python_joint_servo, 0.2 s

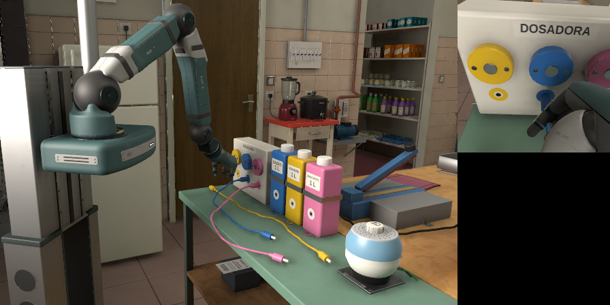R joints -61 48 124 -33 57, 276 467 83, -31 49 -82, 94 31 -17, 16, tips 15 25 124, 15 69 125, 7 43 74. Torso joints 787. Base. Camera 605 -914 488, -21 95 -22, 98 22 1
arm.servo_j([-1.065, 0.836, 2.162, -0.570, 0.998])
arm.gripper.move(0.016)
arm.move_thumb(0.015, 0.025, 0.124)
arm.move_index(0.015, 0.069, 0.125)
arm.move_middle(0.007, 0.043, 0.074)
torso.move(0.787)
base.move(0.000, 0.000, 0.000)

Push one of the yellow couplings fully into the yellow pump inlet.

arm.servo_j([-1.115, 0.876, 2.121, -0.593, 0.822])
arm.move_thumb(0.015, 0.024, 0.124)
arm.move_index(0.015, 0.068, 0.125)
arm.move_middle(0.006, 0.044, 0.074)
